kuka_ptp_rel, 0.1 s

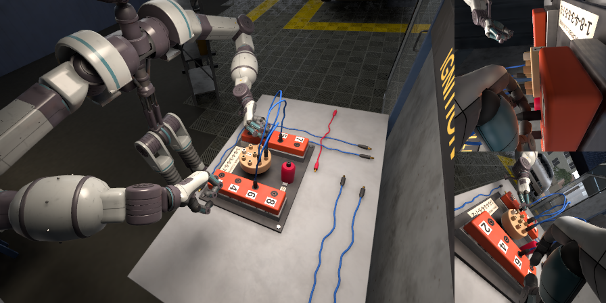R joints 42 86 -51 121 125 -37 -90, 497 -302 191, 40 22 -89, -3 97 23, 6, tips 24 39 133, 26 77 135, 8 54 93. L joints 46 71 -85 132 -59 -26 50, 494 141 107, 89 -11 -43, 0 97 -25, 2, tips 19 -44 130, 26 -77 136, 8 -56 79. Torso joints 562. Base. Camera 800 -596 807, -43 57 -70, 87 48 -14

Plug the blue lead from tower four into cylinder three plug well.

R: GRIP(5.8)
L: GRIP(4.2)
L: SET_thumb({thumb_x -0.1, thumb_y -1.4, thumb_z 0.0})
